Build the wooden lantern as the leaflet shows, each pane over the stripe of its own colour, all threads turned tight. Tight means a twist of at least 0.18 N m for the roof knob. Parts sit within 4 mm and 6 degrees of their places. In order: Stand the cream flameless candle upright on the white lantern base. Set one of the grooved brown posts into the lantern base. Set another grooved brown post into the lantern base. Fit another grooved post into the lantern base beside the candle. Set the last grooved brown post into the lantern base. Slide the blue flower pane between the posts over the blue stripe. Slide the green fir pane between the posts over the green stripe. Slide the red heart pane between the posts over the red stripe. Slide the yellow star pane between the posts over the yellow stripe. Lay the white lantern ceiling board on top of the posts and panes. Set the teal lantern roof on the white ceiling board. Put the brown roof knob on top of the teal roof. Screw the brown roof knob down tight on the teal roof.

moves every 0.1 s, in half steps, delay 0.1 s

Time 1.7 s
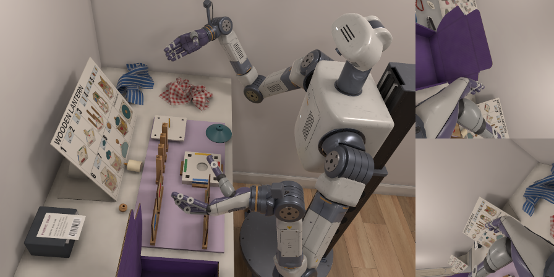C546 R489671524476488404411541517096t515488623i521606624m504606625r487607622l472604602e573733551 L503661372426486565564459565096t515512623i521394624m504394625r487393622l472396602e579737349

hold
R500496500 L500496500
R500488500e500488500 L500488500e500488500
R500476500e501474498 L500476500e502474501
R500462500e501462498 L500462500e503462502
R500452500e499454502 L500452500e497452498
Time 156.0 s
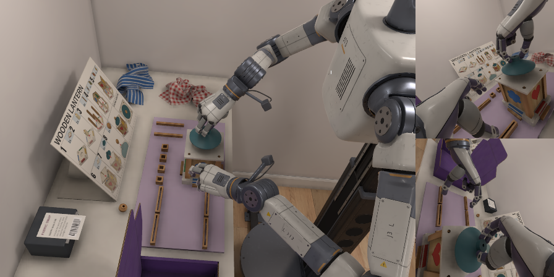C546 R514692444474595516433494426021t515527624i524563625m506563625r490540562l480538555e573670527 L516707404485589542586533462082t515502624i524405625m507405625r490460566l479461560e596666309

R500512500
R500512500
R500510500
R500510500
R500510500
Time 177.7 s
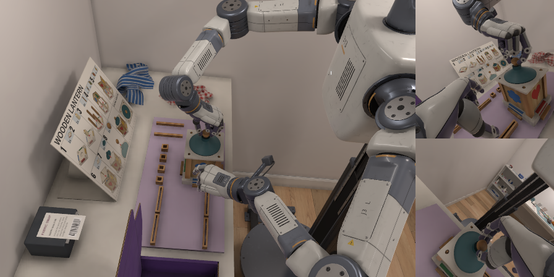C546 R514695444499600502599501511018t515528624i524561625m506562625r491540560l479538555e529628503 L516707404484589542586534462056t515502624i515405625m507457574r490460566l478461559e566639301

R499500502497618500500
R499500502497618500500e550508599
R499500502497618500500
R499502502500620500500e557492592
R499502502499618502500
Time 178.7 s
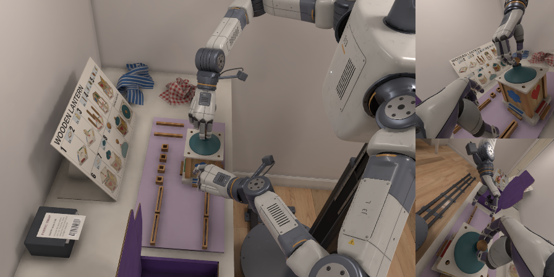C546 R513695444502600500479501402018t515528624i524561625m506562625r491540560l479538555e550627540 L516707404484589542586534462056t515502624i515405625m507457574r490460566l478461559e566639301

R502502501500580500500
R502502501500590500500
R500502500499598502500
R500502500499608502500
R500502500502616501500
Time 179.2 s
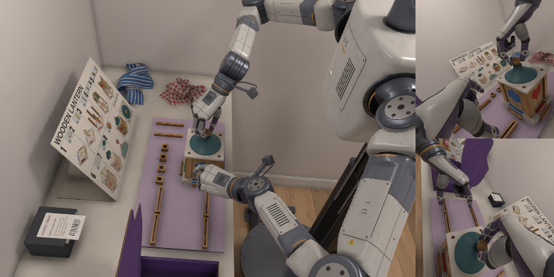C546 R514695445502600499418501442018t515528624i524561625m506562625r491540560l479538555e554637540 L516707404484589542586534462056t515502624i515405625m507457574r490460566l478461559e566639301

R501500498502618501500e470574407
R501500498502616501500
R501500498502582501500
R501500498503538500500
hold
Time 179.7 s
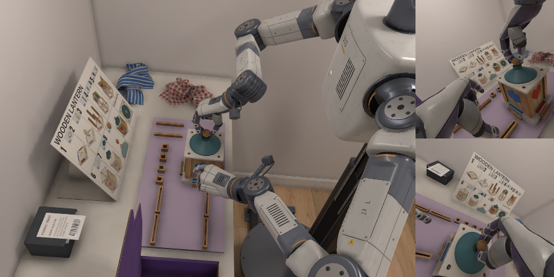C546 R514695444499600497405500531018t515528624i524561625m506562625r491540560l479538554e549654520 L516707404484589542586534462056t515502624i515405625m507457574r490460566l478461559e566639301

R502500501
hold
hold
R500500500500498500500t502512497i499493498m500494498
R500500500500492500500t501505499i499497499m500498499
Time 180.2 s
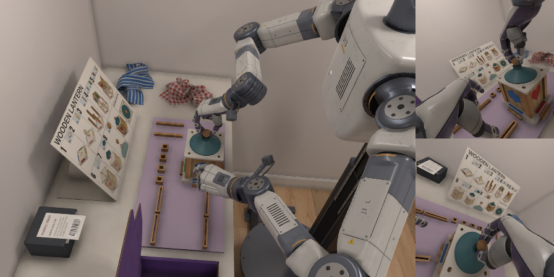C546 R514695445499600498406500535018t515528624i524561625m506562625r491540560l479538555e549655519 L516707404484589542586534462056t515502624i515405625m507457574r490460566l478461559e566639301

R500500500500476500500t500499500i500501500m500501500
R500500500500456500500t500497500i500503500m500503500e504470542
R500502500501422498500t500495500i500505500m500505500
R500500500501394498500t500494500i500508500m500508500r500500502l500500501
R502500501500382500500t500498500i500506500m500505500l500501503e527426586
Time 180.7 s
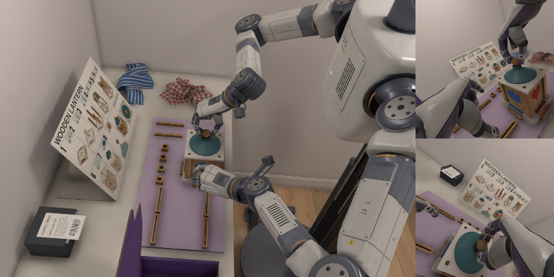C546 R513695444500600499400500504025t515525624i524565625m507565625r491540560l479538554e550650527 L516707404484589542586534462056t515502624i515405625m507457574r490460566l478461559e566639301

R500500503499380502500l500500502
R499498502497390500500t500502500r500500502l500500502
R500498497498400499500e485420521
R500498497498410499500r499500502e461394499
R497498500498420499500l500501501e456396486
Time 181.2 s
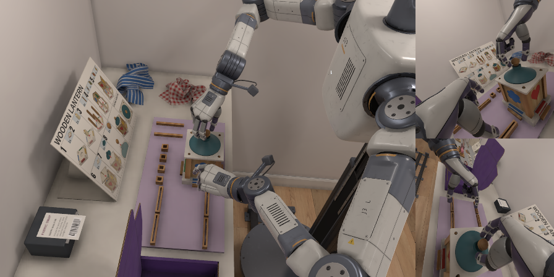C546 R514695444501600501441501419032t515523624i524571625m507570625r491540563l479538558e552631541 L516707405484589542586534462056t515502624i515405625m507457574r490460566l478461559e566639301

R493498503497430500500r500500502
R497498500498434499500l500501501e476478478
R500500500500428500500r500501501
R500498500500416500500l500500501
R501500498500406500500e467530450
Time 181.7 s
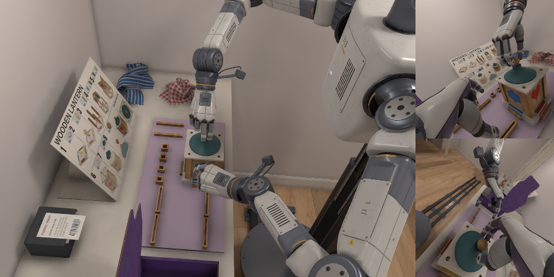C546 R513695445500600501502501400032t515523624i524571625m507570625r490540566l478539559e544618536 L516707404484589542586534462056t515502624i515405625m507457574r490460566l478461559e566639301

R500500497500394500500
R500500497500382500500e450514415
R501500498500376500500
R498500499500376500500e450496395
R500500500502376501500
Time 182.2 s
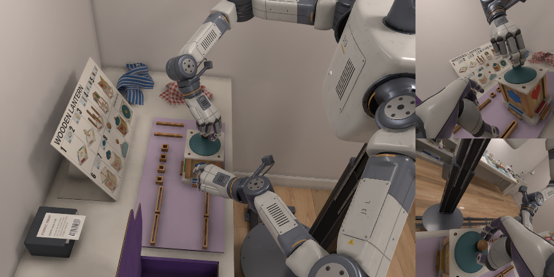C546 R514695444500600500582500443032t515523624i524571625m507570625r490540566l478539560e534624519 L516707404484589542586534462056t515502624i515405625m507457574r490460566l478461559e566639301

R499500502502374501500e463482400
R499500502503376502500
R496500502503378502500
R499500502504418501500
R497500500503464500500
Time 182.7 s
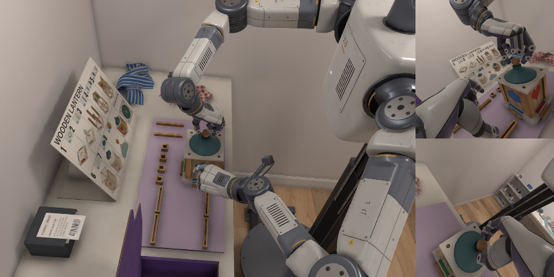C546 R514695444500600499589501545032t515523624i524571625m507570625r490540566l478539560e527620497 L516707404484589542586534462056t515502624i515405625m507457574r490460566l478461559e566639301

hold
hold
hold
R500500500t500505500i500495500m500495500
R500500500500502503500
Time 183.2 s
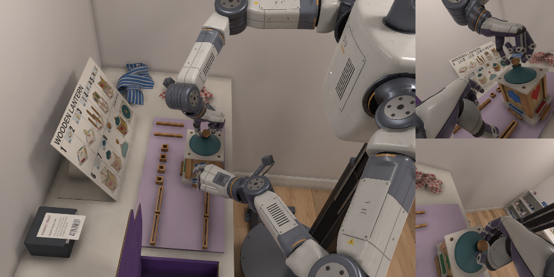C546 R513695444501600500581500558032t515523624i524571625m507570625r490540566l478539560e526620495 L516707404484589542586534462056t515502624i515405625m507457574r490460566l478461559e566639301

R500500500500504503500t500505500i499495500m500495500
R500500500500504500500t500505500i499495500m500495500
R500500500500504500500t500500499i500495500m500495500
R500500500500506500500t500499500i500495500m500500499e500496503
R500500500500518500500t500506499i500499500m500498499e501496508
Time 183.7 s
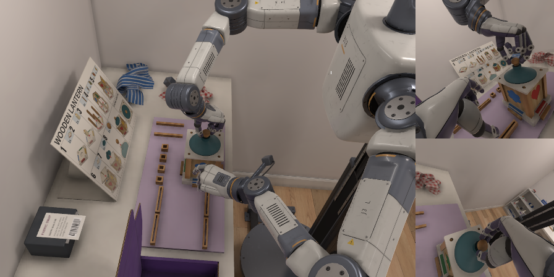C546 R513695444500600500583500556021t515527625i524563626m507564626r490540566l478539560e526620495 L516707404484589542586534462056t515502624i515405625m507457574r490460566l478461559e566639301

R500500500500534500500t501513497i499498499m499496498r500500498l501501498
R500500500500564500500t502514496m499495498r500500497
R500502503498594499500t502511497i499496498m500494498r500500497l501501497e515516558
R500500503498612499500t502511497i499494498m500493498r500500497
R502500501498616499500t501512497r500500497l500500498e529510587
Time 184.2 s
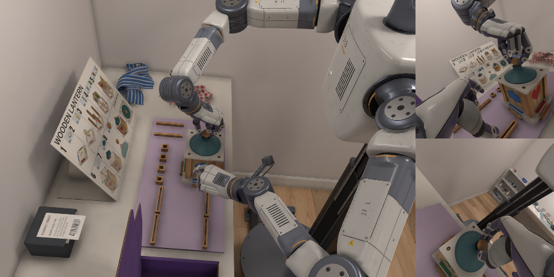C546 R513695444500600500599500516019t515530624i524563625m506564625r490540563l479540557e528622502 L516707404484589542586534462056t515502624i515405625m507457574r490460566l478461559e566639301

R502500501500616500500t502514496i499493498m499492497r500500497l500500498
R502500501499616502500t502515496m500491497r500500497l500500498e544502597
R503500500499618502500l500501498
R503500500497616500500m500492497r500501497l500501498e553488592
R500500500497606500500
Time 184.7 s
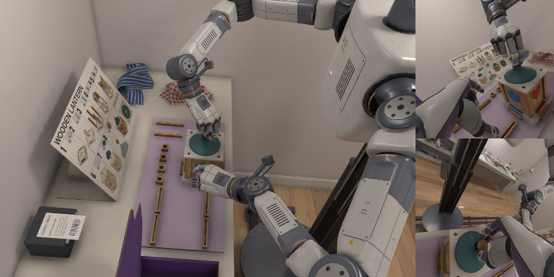C546 R514695444500600501566501425019t515529624i524563625m507564625r490540559l479540554e537623524 L516707404484589542586534462056t515502624i515405625m507457574r490460566l478461559e566639301

R500500500499596502500l500501498e534462556
R501502498499584502500r500501499e520450537
R501500498499570502500
R500500500499560502500e503454510
R502500501500556500500r499501499
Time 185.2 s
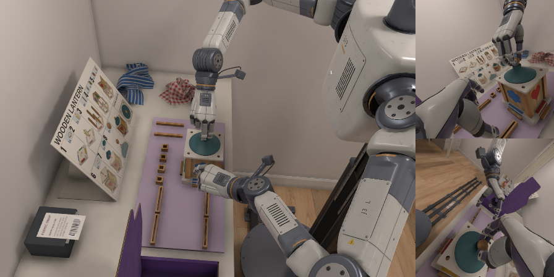C546 R514695444500600501492501400019t515529624i524563625m506564625r490542556l478542551e544614536 L516707404484589542586534462056t515502624i515405625m507457574r490460566l478461559e566639301

R503500500498556499500
R501502498498562499500
R501502498500568500500
R500500500500576500500
R498500499500592500500e505574486
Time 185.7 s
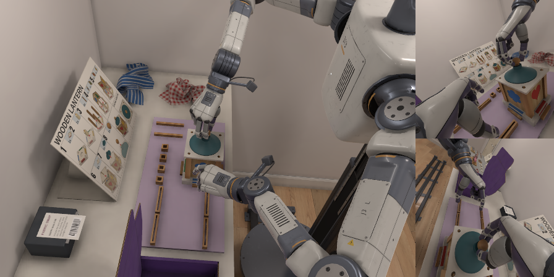C546 R514695444500600500443500418019t515529624i524562625m506564625r490543556l478542551e547617539 L516707404484589542586534462056t515502624i515405625m507457574r490460566l478461559e566639301

R496502499499606502500
R497500498500616503500e472572436
R498500499502616501500
R498500499501616498500e463564404
R500502500501610498500
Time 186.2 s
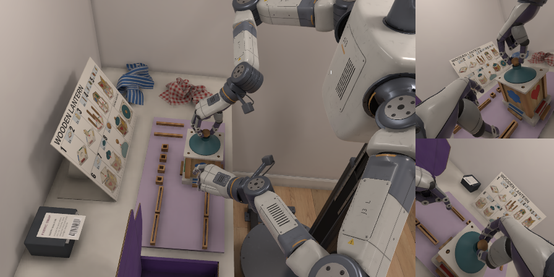C546 R513695444500600499400500494019t515529624i524563625m506564625r490543556l478542551e544635529 L516707404484589542586534462056t515502624i515405625m507457574r490460566l478461559e566639301

R503500500503572500500
R503500500503530500500
hold
hold
hold
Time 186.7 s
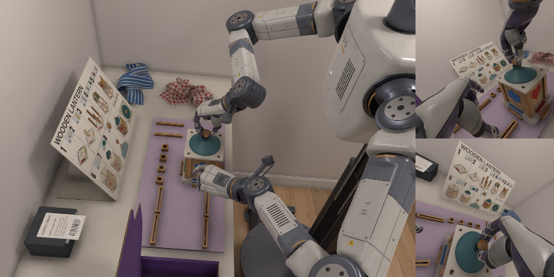C546 R513695444500600499411500545019t515529624i524563625m506564625r490543556l478542551e540644516 L516707404484589542586534462056t515502624i515405625m507457574r490460566l478461559e566639301

hold
R501500498500498500500t502510498i499496499m500495498
R500500500500492500500t500502500i500499500m500499500
R502500501500476500500t500499500i500502500m500501500
R502500501500456500500t500497500i500503500m500503500e505470538
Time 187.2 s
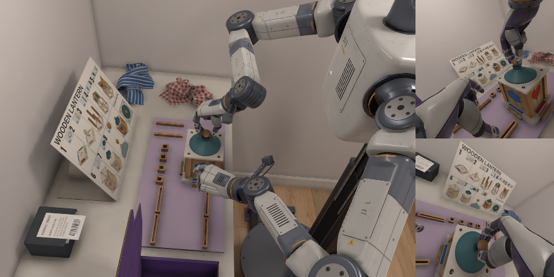C546 R513695444500600500409500542020t515529625i524563625m507564626r490543556l478542551e540644516 L516707404484589542586534462056t515502624i515405625m507457574r490460566l478461559e566639301

R502500501500426500500t500495500i500506500m500506500r500500501l500500501
R499500502500402500500t500495500i500506500m500506500r500500503l501498503e527440583
R500500503500388500500t500497500i500504500m500503500r500499503l500499503
R502500501500386500500t500499500i500501500r500498506l501498505
R502500501500392500500r500499504l500499503e523432553
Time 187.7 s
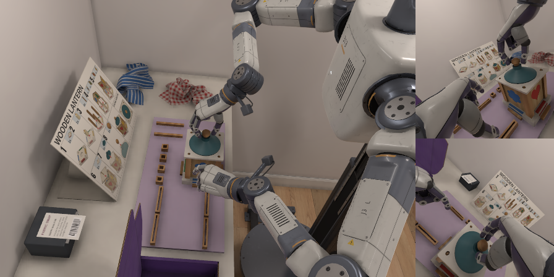C546 R514695444500600501403500477033t515523625i524570625m507571626r490542559l478540554e545633532 L516707404484589542586534462056t515502624i515405625m507457574r490460566l478461559e566639301

R500500500498396499500r500500504l500500503
R500498500498414499500r500500502l500500502
R498498499497434500500r500500502e481426492
R498498499498448499500r500500502l501500501
R499498502498452499500l501500501
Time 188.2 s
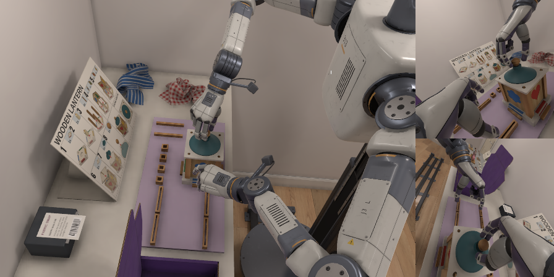C546 R514695444500600501450500414033t515523625i524570625m507571626r490541564l478539558e546615538 L516707404484589542586534462056t515502624i515405625m507457574r490460566l478461559e566639301

R498498503500454500500r500499501e482456477 Le499500502
R496500502500452500500e493502493
R498500499500448500500e503550502
R503502500498444499500e510574507
R502500501500444500500e507570500
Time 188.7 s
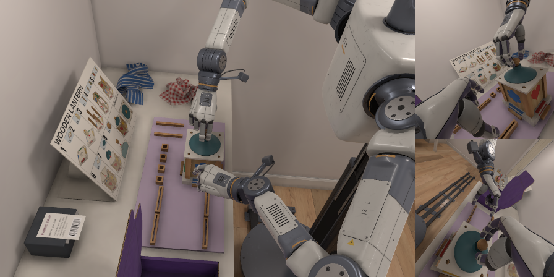C546 R513695444500600500490500401033t515523625i524570625m507571626r490540566l479539559e543610535 L516707404484589542586534462056t515502624i515405625m507457574r490460566l478461559e566639301

R500500500500430500500
R500500500500408500500
R500500497500394500500
R500500497500388500500e452516416
R498500499503384500500
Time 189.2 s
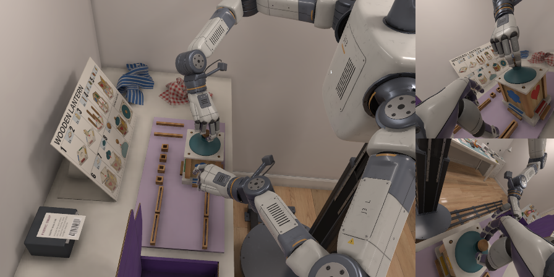C546 R514695445499600500556500417033t515523625i524570625m507571626r490540566l479539559e539623528 L516707404484589542586534462056t515502624i515405625m507457574r490460566l478461559e566639301

R497500500503384500500e454492403
R498500499502384501500e458484401
R498500499502386501500e464474406
R500500500503384502500
R499500502503386502500e479476423
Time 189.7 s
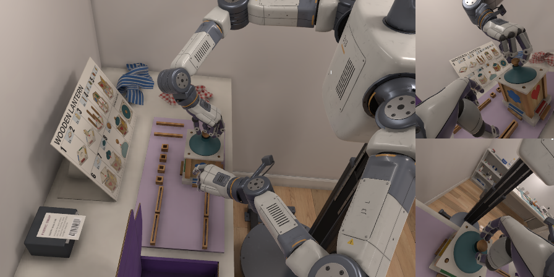C546 R514695444500600498600500502033t515523625i524570625m507571626r490540566l479539559e529622505 L516707404484589542586534462056t515502624i515405625m507457574r490460566l478461559e566639301

R499500502503412502500
R496500502503456502500
R498500503
hold
hold
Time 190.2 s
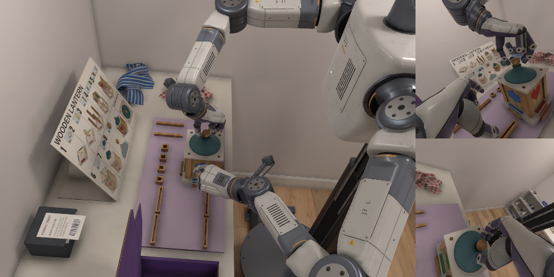C546 R514695444500600500581500558033t515523625i524570625m507571626r490540566l479539559e526618494 L516707404484589542586534462056t515502624i515405625m507457574r490460566l478461559e566639301

hold
Rt500502500i500499500m500498500
Rt500506500i500495500m500494500
R500500500500502500500i500495500
Rt500505500i500495500m500494500
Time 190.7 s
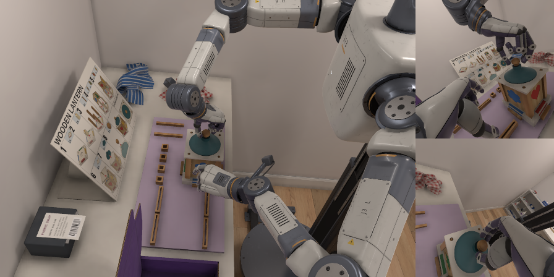C546 R514695444500600500582500558028t515525625i524568625m507568626r490540566l479539559e526618494 L516707404484589542586534462056t515502624i515405625m507457574r490460566l478461559e566639301

R500500500500504500500t500500499i500495500m500494500
R500500500500504500500i500495500m500499500
R500502500500508500500i500494500m500500499
R500502500500516500500t500502500i500499500m500497499
R500500500500532500500t501508499i499497499m499494498r500500499
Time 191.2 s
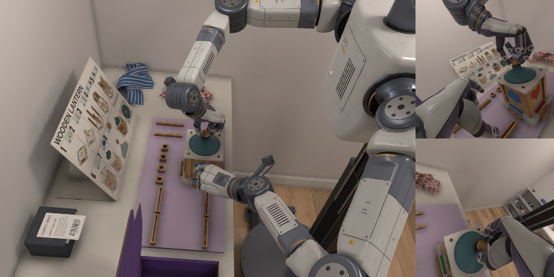C546 R514695444500600500584500555022t515526624i524561626m507564626r490540566l479539559e526619495 L516707404484589542586534462056t515502624i515405625m507457574r490460566l478461559e566639301

R500500500500564500500t501512498i499496498m499493498r500500497l500500497e509512536
R500500500500596500500l501500497e516512560
R499500502497612500500t502512497i499494498m500493498r500500497
R499500502497616500500t502513497m500492497r500500497l501501498e529510590
R502500501498616499500t502514496i499493498l500500498
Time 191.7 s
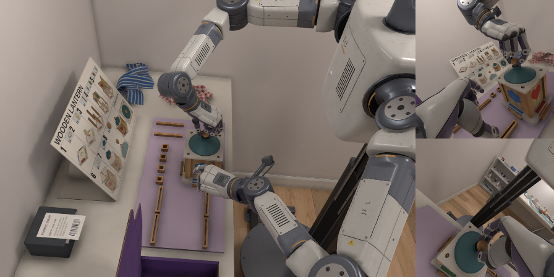C546 R513695444499600500600501496019t514527624i524561625m506562626r490540563l479539556e529622505 L516707404484589542586534462056t515502624i515405625m507457574r490460566l478461559e566639301

R502500501498616499500t502515496m500491497r500500497l500500498e544500597
R500500500499616502500i498493498r500501497l500500498
R500500500499614502500l500501498e547484585
R500500500497606500500r500501498l500501498
R500502503497596500500e532462552
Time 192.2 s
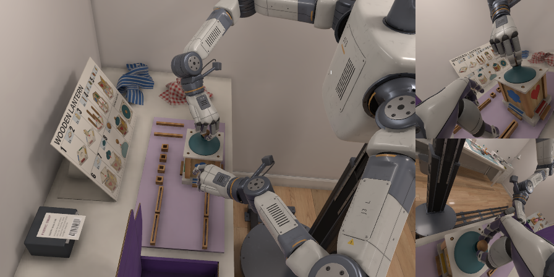C546 R513695444500600501550501413019t514528624i524561626m507562626r490541558l478540553e539621528 L516707404484589542586534462056t515502624i515405625m507457574r490460566l478461559e566639301

R502502501499584502500
R500500500499568502500t503515496m499491496r500501499l500501499e507448515
R500502500500556500500
R500502500500550500500t502513497m500492497r500501499e493454493
R503502500500548500500t501510497i499494498m500494497r499501499
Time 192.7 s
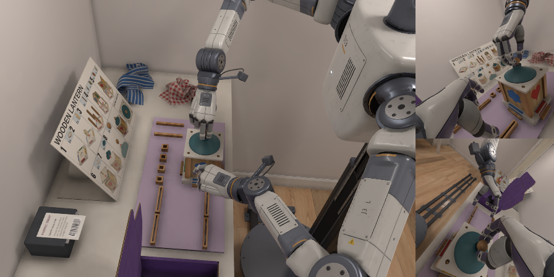C546 R513695444500600500483500401018t515528624i523561626m506561626r490542557l478542551e543610536 L516707404484589542586534462056t515502624i515405625m507457574r490460566l478461559e566639301

R504502501498554499500t501512497m500493497
R502502501498564499500t502514497
R499502502500572500500t503515496i499493498m500492497r500501500
R499502502502584501500e513580499
R498502499500600500500
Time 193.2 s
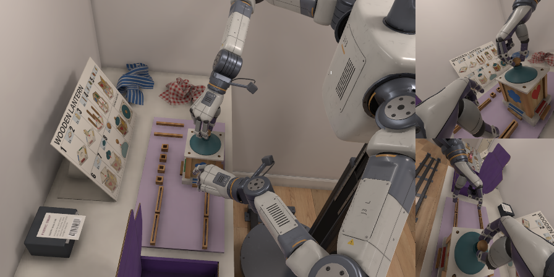C546 R514695444501600500438500421019t514528624i524561625m506562626r490543556l478542551e546617539 L516707404484589542586534462056t515502624i515405625m507457574r490460566l478461559e566639301

R498500499499612502500t502515496e480572452
R498500499500616500500
R498500499502616501500
R498502499502616501500e465568401
R501500498503592500500
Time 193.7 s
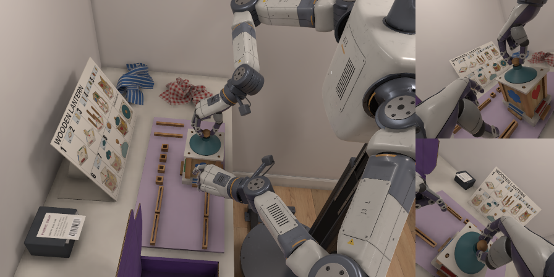C546 R513695444500600499400500504019t515528624i524561626m507562626r490543556l478542551e542635527 L516707404484589542586534462056t515502624i515405625m507457574r490460566l478461559e566639301

R504500498503552500500
hold
Rt501512497i499493498
Rt501510498i499494498m499493497
hold
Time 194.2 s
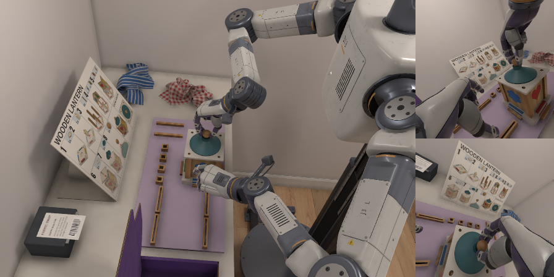C546 R514695444499600500411499545019t515528624i524561626m507562626r490543556l478542551e539642516 L516707404484589542586534462056t515502624i515405625m507457574r490460566l478461559e566639301

hold
R500500500500498500500t501505499i499498499m500497499
R500500500500496500500t501500500i500501500m501500500
R499500502500484500500t500498500i500503500m501503500
R500500500500466500500t500496500i500504500m500504500
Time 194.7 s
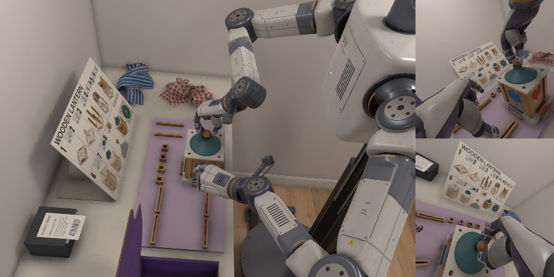C546 R513695444499600500410499543020t515527625i524562625m506562626r490543556l478542551e539642516 L516707404484589542586534462056t515502624i515405625m507457574r490460566l478461559e566639301

R500500500500438500500t500494500i500509500m500509500r500499502l500499502e513462554
R500500500500410500500t500497500i500507500m500507500r500497504l501498503
R500500503500392500500t501500500m500504500r500498506l501498506e533436588
R503500502500386500500t500502500r500499505l500499504
R502498501498388499500m500499500r500500504l500500502e528426564
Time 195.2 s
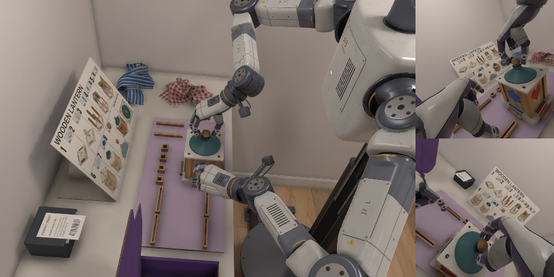C546 R513696444500600501401500485034t515522625i524571626m507571626r490540560l478540555e543632530 L516707404484589542586534462056t515502624i515405625m507457574r490460566l478461559e566639301

R500500500498392499500l500500502
R497498500498404499500i500499500r500500502
R497498500497426500500r500500502
R498496499497446500500l501500501
R500500500498454499500l501500501e474432471 Le501500498
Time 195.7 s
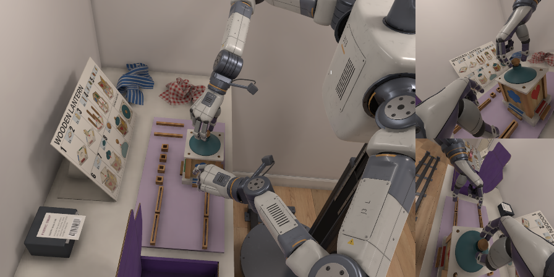C546 R514696444500600501447500415032t515523625i524570626m507570626r490540565l478539558e546614538 L516707404484589542586534462056t515502624i515405625m507457574r490460566l478461559e566639301

R499500502500456500500
R496500502502456501500e485474480
R497500498500452500500e502532504
R501500498500450497500e509568511
R502498501498448499500e510576507
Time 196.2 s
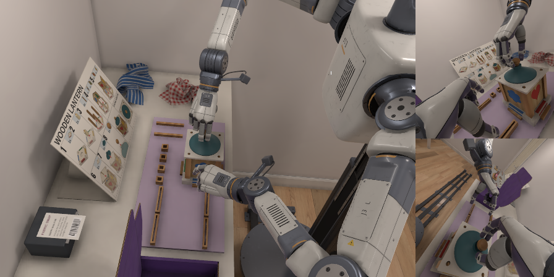C546 R513696444499600501484500401032t515523625i524570625m507570626r490540566l479539559e542606534 L516707404484589542586534462056t515502624i515405625m507457574r490460566l478461559e566639301

R502500501500444500500e507572500
R500500500500426500500
R500500500500402500500
R500500497500388500500
R498500499500384500500
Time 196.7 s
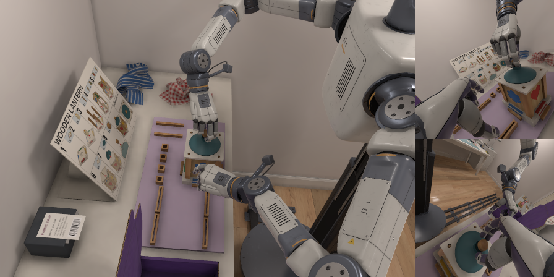C546 R514695445500600500543500410032t515523625i524570625m507570626r490540566l479539559e541622530 L516707404484589542586534462056t515502624i515405625m507457574r490460566l478461559e566639301

R498500499502384501500e451502404
R500500500502384501500
R500500500503386502500e458478401
R498500499503386502500
R497500500503384502500e473472417
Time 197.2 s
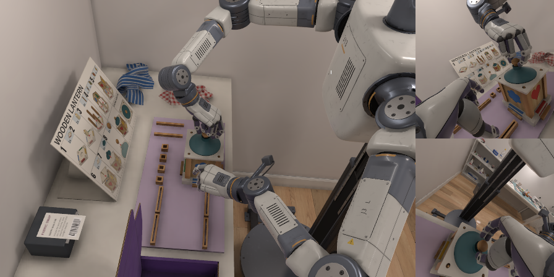C546 R514695444500600499599500488032t515523625i524570625m507570626r490540566l479539559e530623508 L516707404484589542586534462056t515502624i515405625m507457574r490460566l478461559e566639301

R497502500504390501500
R497500500504426501500
R499500502502466501500
hold
hold
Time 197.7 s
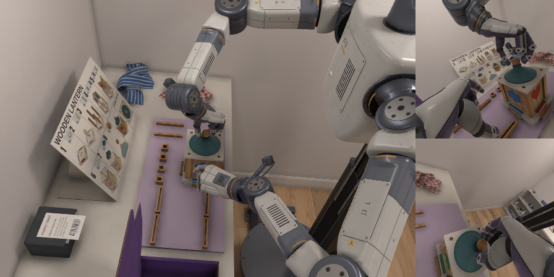C546 R514695444501600500581500558032t515523625i524570625m507570626r490540566l479539559e526619494 L516707404484589542586534462056t515502624i515405625m507457574r490460566l478461559e566639301

hold
R498500499502502501500t500506500i500494500m500494500
hold
R500500500500504500500t500505500i500494500m500494500
R500500500500508500500t500500499i500494500m500494500
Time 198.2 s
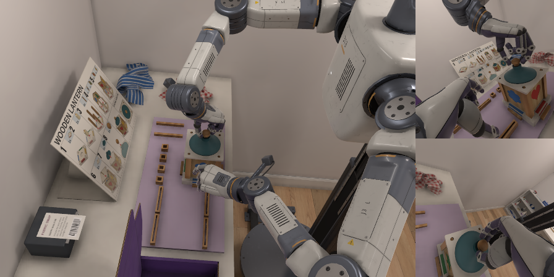C546 R513695444500600500582500558023t515527625i524565626m507566626r490540566l479539559e526619494 L516707404484589542586534462056t515502624i515405625m507457574r490460566l478461559e566639301

R500500500500518500500i499494500m500499499e501498506
R500500500500532500500t500504499i499498499m500497498
R500500500500566500500t501511498i499498499m500496498r500500499l500500499
R500502500500596500500t502514497i499497498m499494498r500500497l500500497e516512560
R500500503497612500500
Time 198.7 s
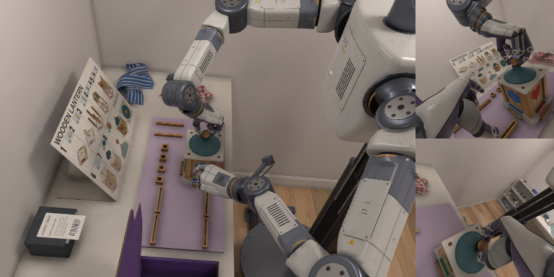C546 R514695444500600500594500535020t514527624i524561625m507564625r490540566l479539559e527620498 L516707404484589542586534462056t515502624i515405625m507457574r490460566l478461559e566639301

R500500503497616500500t502513497i499495498m499493497r500500497l501501497
R502500501498616499500t502514496i499494498m500492497r500500497e537508596
R500500500500616500500l501501498
R500500500499616502500r500500497l500500498e547492595
R501500498499614502500t501514496l500500498
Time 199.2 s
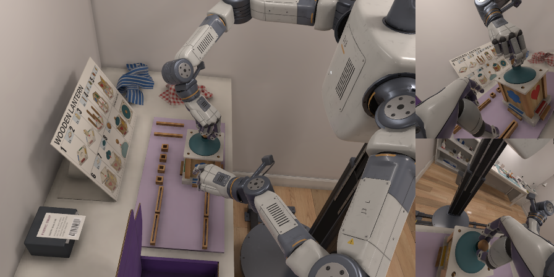C546 R513696445500600501580501440018t515529624i524561625m506564625r490540561l479540555e534623519 L516707404484589542586534462056t515502624i515405625m507457574r490460566l478461559e566639301

R502500501497606500500r500501497l500500498e545480574
R500500500497596500500e534460556
R500500500499584502500
R501500498499568502500m500491497r500501498l500501499e509450519
R500500500499556502500
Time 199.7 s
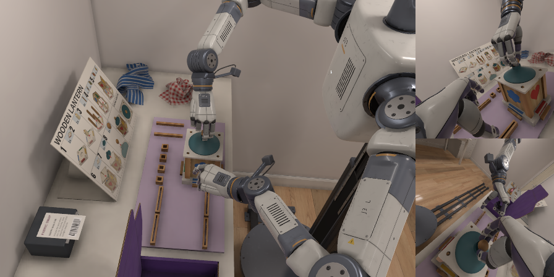C546 R513696445500600501504501400018t515529624i524561625m506564625r490541558l479541552e543615535 L516707405484589542586534462056t515502624i515405625m507457574r490460566l478461559e566639301

R500500500500552500500t501509498i499496499m500493498r500501499l500501499e493456495
R503502500498550499500r499501499
R503502500498556499500t501510498
R502502501500564500500
R499500502500570500500t501512497m499493497
